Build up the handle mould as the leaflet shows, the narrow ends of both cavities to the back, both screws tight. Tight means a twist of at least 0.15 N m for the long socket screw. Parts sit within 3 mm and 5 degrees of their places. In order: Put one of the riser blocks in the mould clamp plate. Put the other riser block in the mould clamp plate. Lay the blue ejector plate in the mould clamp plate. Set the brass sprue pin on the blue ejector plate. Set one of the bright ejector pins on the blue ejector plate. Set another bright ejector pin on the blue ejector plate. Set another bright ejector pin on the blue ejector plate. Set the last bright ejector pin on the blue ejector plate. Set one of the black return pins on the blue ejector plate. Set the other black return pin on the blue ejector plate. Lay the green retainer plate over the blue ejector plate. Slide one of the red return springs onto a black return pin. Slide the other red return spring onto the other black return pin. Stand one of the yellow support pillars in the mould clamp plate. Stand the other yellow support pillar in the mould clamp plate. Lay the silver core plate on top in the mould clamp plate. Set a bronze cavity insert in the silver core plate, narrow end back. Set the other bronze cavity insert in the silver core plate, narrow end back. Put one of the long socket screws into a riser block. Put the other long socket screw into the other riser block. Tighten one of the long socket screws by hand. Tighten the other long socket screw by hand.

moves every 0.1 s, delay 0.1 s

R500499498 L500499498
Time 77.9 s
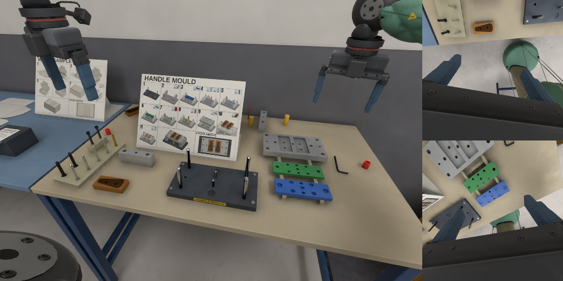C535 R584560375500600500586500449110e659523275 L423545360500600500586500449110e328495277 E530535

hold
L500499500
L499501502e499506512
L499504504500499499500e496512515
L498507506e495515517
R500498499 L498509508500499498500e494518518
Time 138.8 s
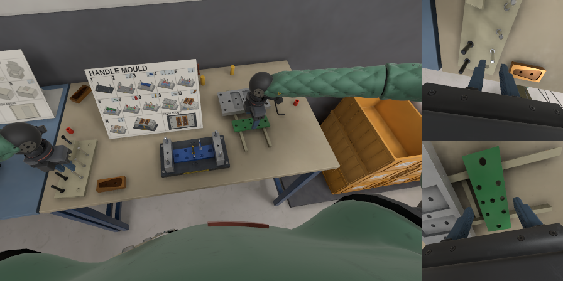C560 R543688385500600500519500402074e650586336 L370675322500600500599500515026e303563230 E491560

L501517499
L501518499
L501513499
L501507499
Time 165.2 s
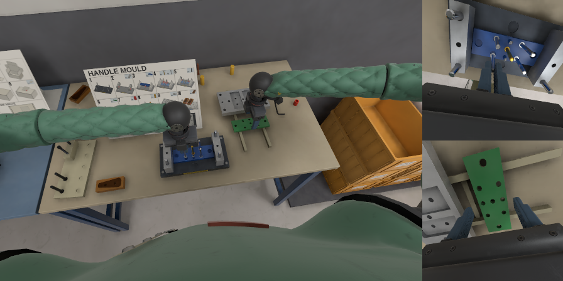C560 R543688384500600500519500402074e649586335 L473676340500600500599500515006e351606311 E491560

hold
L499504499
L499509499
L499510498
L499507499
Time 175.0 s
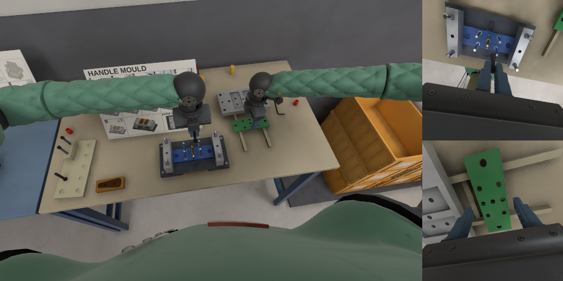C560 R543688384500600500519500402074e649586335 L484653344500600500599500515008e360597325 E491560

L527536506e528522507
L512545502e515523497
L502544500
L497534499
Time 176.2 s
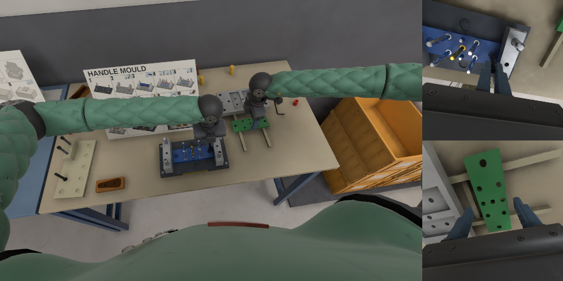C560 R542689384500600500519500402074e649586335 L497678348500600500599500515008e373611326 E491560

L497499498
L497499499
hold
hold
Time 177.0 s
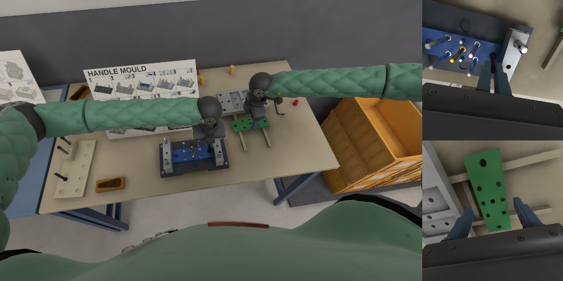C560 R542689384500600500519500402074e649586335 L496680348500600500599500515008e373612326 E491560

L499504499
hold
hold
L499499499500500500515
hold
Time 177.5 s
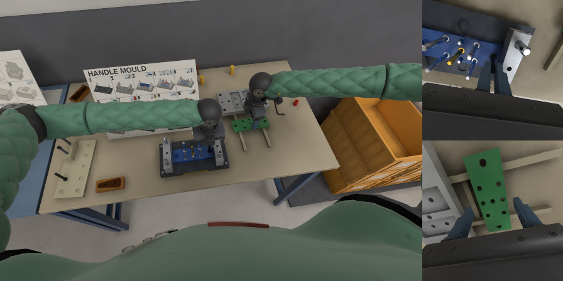C560 R542689384500600500519501402074e649586335 L496682348500600500599500515008e373613325 E491560

hold
hold
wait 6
L500499499
hold
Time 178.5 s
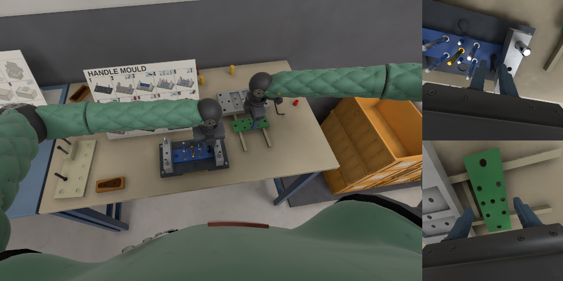C560 R542689384500600500519500402074e649586335 L496682348500600500599500515023e373613325 E491560

hold
hold
L500488499e502493506
L498476498
L492463497
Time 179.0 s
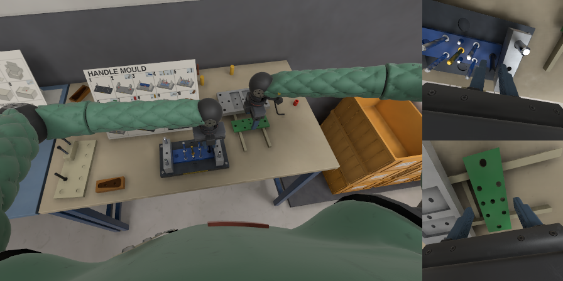C560 R542689384500600500519500402074e649586335 L496681348500600499599500515023e373612326 E491560

L482458495
L466466493e470479491
L453483489500500500503e459482480
L444494487e453484471
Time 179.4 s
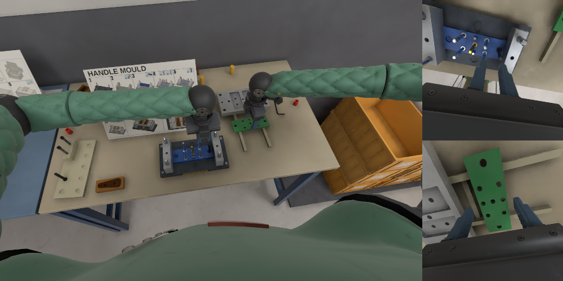C560 R542688384500600500519500402074e649586335 L489666347500600500599500515023e365604325 E491560

L443500487e454486466
L443501488e455485463
L443501488e457484461
L443501487500500501500e458483459
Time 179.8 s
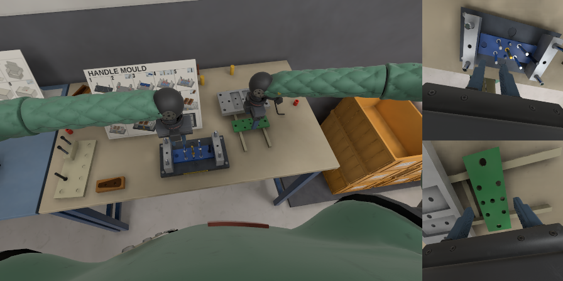C560 R543688384500600500519501402074e650586335 L466665342501600500599499515026e345597311 E491560

L443501487e459482456
L443502487e462481454
L441502487e464479452
L442501487e468479452
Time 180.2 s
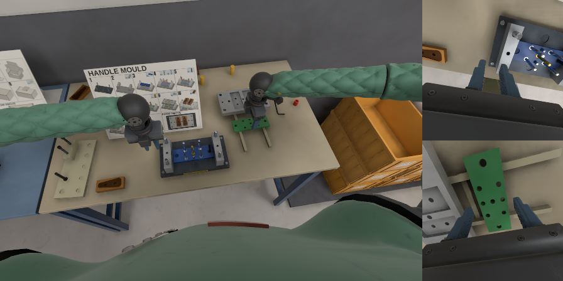C560 R543688384500600500519500402074e650586335 L442666337500600500599500515026e327590292 E491560

L441501488e470478451
L443501488e474478452
L443501488e477477452
L444501488e481478454
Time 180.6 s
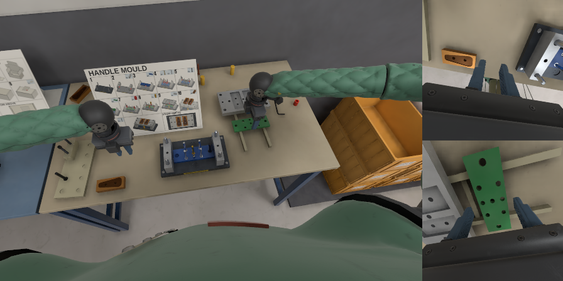C560 R543688384500600500519500402074e650586335 L419667333500600500599500515026e314580270 E491560

L444501487e484478455
L443501487
L444501488
L445501488
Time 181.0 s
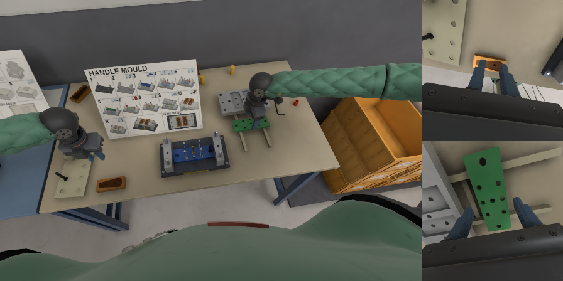C560 R543688384500600500519501402074e650586336 L395668328500600500599500515026e306570249 E491560

L445501488
L445501488
L445502488
L453507490
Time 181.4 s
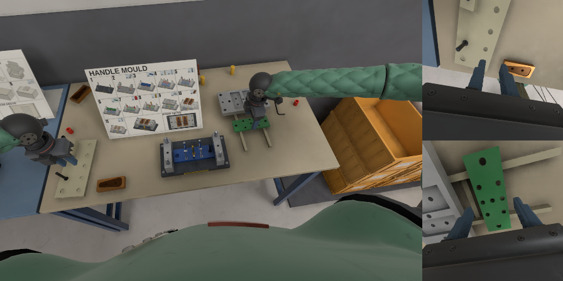C560 R543689385500600500519500402074e650586336 L371669324500600500599500515026e303561230 E491560

L463513492
L479516495
L491514497
L499508499
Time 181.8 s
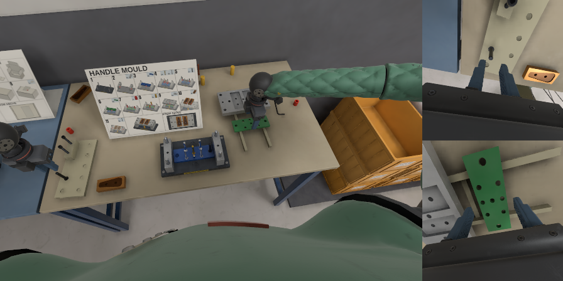C560 R543689385500600501519501402074e650586336 L355674321500600500599500515026e303558223 E491560

hold
hold
hold
hold
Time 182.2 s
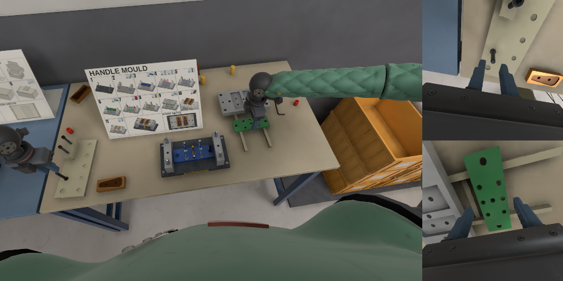C560 R543689385500600500519500402074e650586336 L354677321500600500599500515026e303559223 E491560

hold
L502498499
L503498499
hold
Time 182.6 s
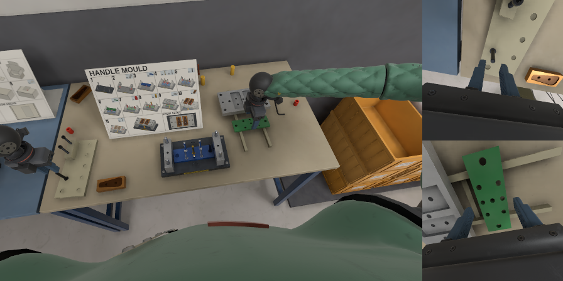C560 R543689385500600500519500402074e650586336 L355677321500600500599500515026e303559223 E491560

hold
hold
L501504499
L501511500
L501518500
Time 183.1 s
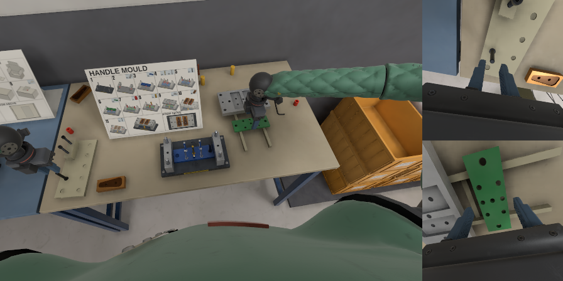C560 R543689385500600500519501402074e650586336 L355678321500600500599500515026e303559224 E491560

L500519500
L500515499
L501508499
L501503499
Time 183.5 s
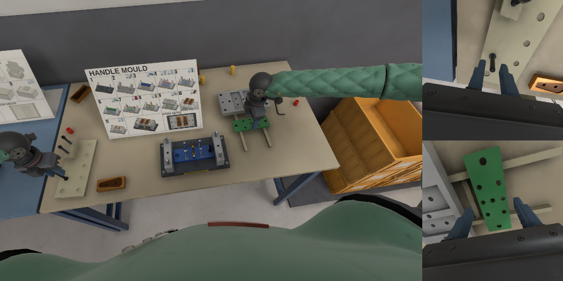C560 R543689385500600500519500402074e650586336 L355686321500600500599500515026e303562227 E491560

hold
hold
L501498499501500500474
hold
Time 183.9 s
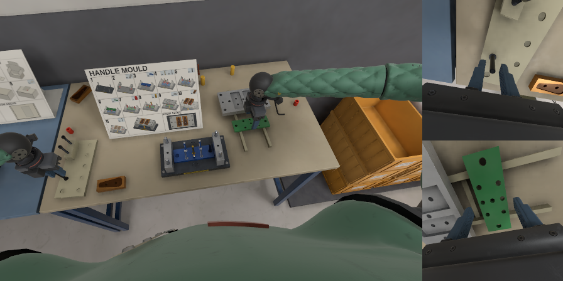C560 R543689385500600500519501402074e650586336 L355686321500600500599500515026e303562227 E491560

hold
hold
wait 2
L501489499
L501476499
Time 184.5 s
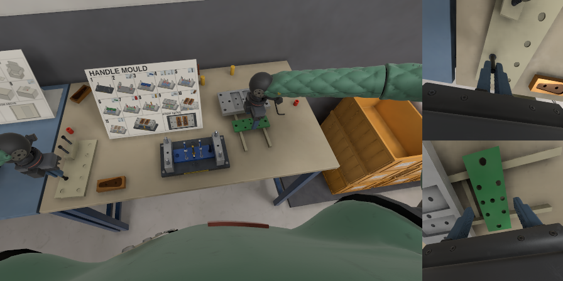C560 R543689385500600500519500402074e650586336 L355686321500600501599500515008e303562227 E491560

L503460499
L506449500
L516447502
L527452505
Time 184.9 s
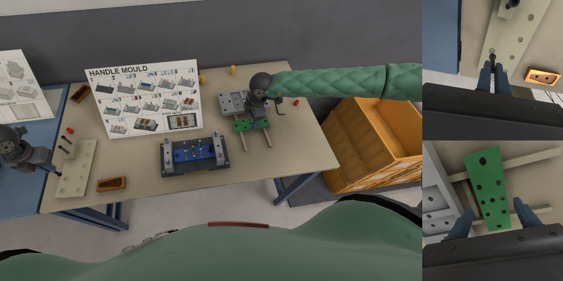C560 R543689385500600500519500402074e651586336 L355675321500600501599500515008e303557221 E491560

L541465508e500505523
L550478511e501511537
L554487512
L557492511
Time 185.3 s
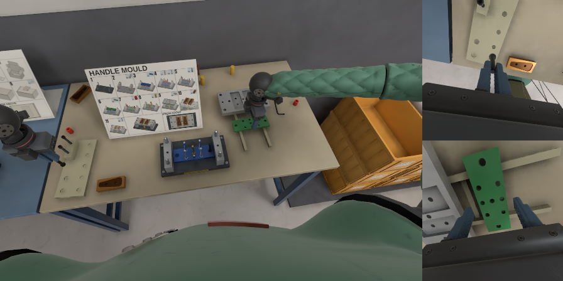C560 R543688385500600500519500402074e650586336 L370657325500600501599500515008e303557227 E491560

L556494510
L557494510
L558493510500500500500
L558494511e515522560
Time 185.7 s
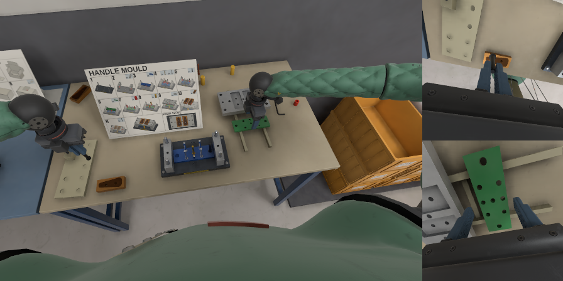C560 R543688384500600500519500402074e650586336 L393654329500600501599500515008e305565245 E491560

L557494511e518519561
L556494512
L556494511
L556494510
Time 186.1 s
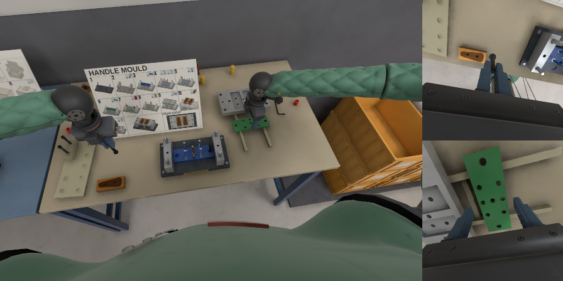C560 R543688384500600500519500402074e650586336 L417652334500600501599500515008e312573269 E491560

L556494510
L555494511e535517557
L556494511e539515557
L554495510e540515552
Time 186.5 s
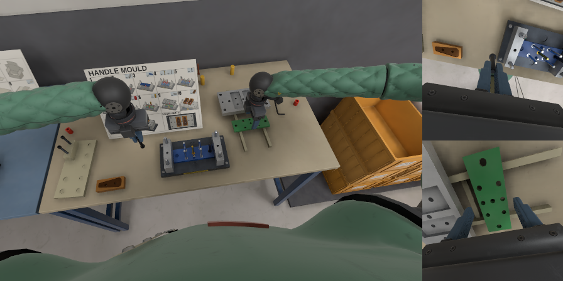C560 R543688384500600500519500402074e650586335 L441650338500600500599500515008e325582292 E491560

L549502509e539518544
L539513507e533519532
L523531503e523521516
L509545500
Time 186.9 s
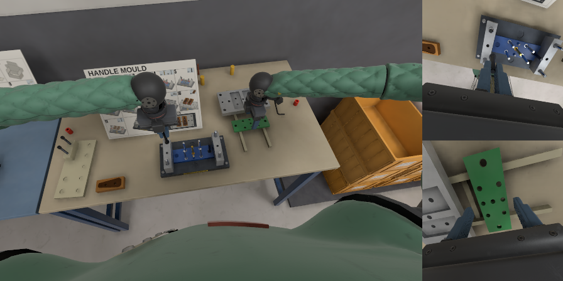C560 R543689384500600500519500402074e649586335 L460652342499600500599501515008e339589309 E491560

L501550498
L498545498
L498533499
L499520499
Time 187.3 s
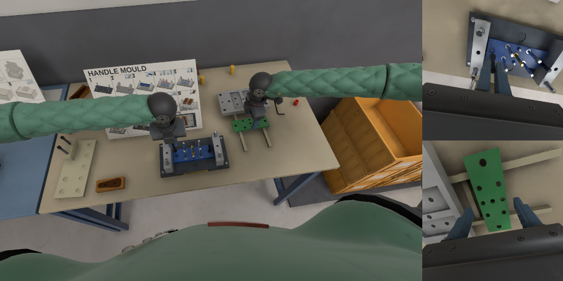C560 R543688384500600501519501402074e650586335 L463671343500600500599500515008e343599308 E491560

L500507499
Le502498503
L499499499
L499499499
